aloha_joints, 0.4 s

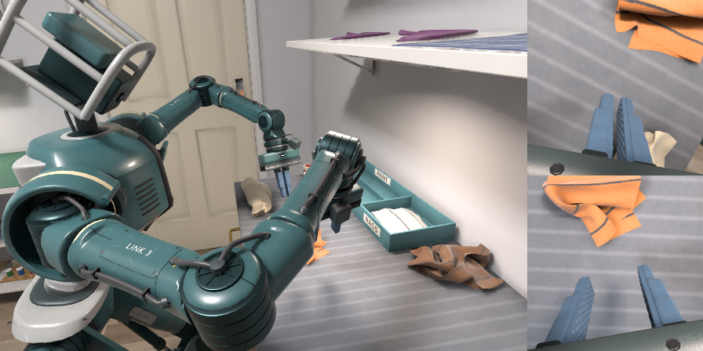R joints 90 44 -78 96 104 -85 -52, 481 -132 116, -1 36 -93, 96 25 9, 44. L joints 118 48 -120 109 113 -57 -23, 455 150 75, 9 -34 -94, -96 -27 0, 6. Torso joints 268. Base. Camera 303 -709 498, 10 92 -39, 99 -13 -7
[2.056, 0.836, -2.099, 1.904, 1.974, -0.994, -0.407, 0.05, 1.568, 0.760, -1.356, 1.677, 1.820, -1.489, -0.910, 0.40, 0.268, 0.000, 0.000, 0.000]

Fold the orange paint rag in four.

[2.094, 0.724, -2.127, 1.892, 1.933, -0.989, -0.051, 0.17, 1.568, 0.761, -1.356, 1.677, 1.820, -1.489, -0.910, 0.40, 0.268, 0.000, 0.000, 0.000]
